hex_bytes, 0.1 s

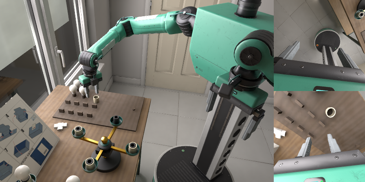R -214 707 906, 0 100 0, 75 0 66, 46. L 259 397 408, 0 100 0, -54 0 84, 110. Base. Camera 840, 2 60 80, 100 -4 0

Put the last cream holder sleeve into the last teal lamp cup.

8B58AE894800800800944800800800800800800000800800800
